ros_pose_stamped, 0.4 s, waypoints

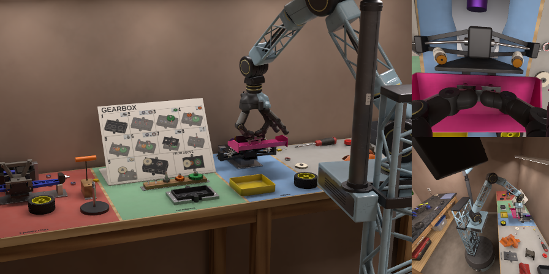R 604 327 1022, 2 -5 -100, 17 -98 5, 3, tips 0 -16 158, 30 109 170, 0 10 160, -30 118 162. Base. Camera -1637 955 1720, 94 -18 -29, -19 -98 0
pose: {position: {x: 0.6042, y: 0.3266, z: 1.0224}, orientation: {x: 0.996, y: 0.086, z: 0.009, w: 0.025}}
gripper: {position: 0.0028}
thumb: {thumb_x: 0.0000, thumb_y: -0.0163, thumb_z: 0.1577}
index: {index_x: 0.0303, index_y: 0.1090, index_z: 0.1697}
middle: {middle_x: 0.0000, middle_y: 0.0099, middle_z: 0.1595}
ring: {ring_x: -0.0303, ring_y: 0.1182, ring_z: 0.1624}
base: {forward: 0.0000, left: 0.0000, turn_left: 0.000}

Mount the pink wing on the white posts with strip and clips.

pose: {position: {x: 0.6041, y: 0.3268, z: 1.0145}, orientation: {x: 0.996, y: 0.086, z: 0.010, w: 0.024}}
gripper: {position: 0.0001}
thumb: {thumb_x: 0.0000, thumb_y: -0.0136, thumb_z: 0.1566}
index: {index_x: 0.0303, index_y: 0.1097, index_z: 0.1694}
middle: {middle_x: 0.0000, middle_y: 0.0057, middle_z: 0.1574}
ring: {ring_x: -0.0303, ring_y: 0.1177, ring_z: 0.1627}
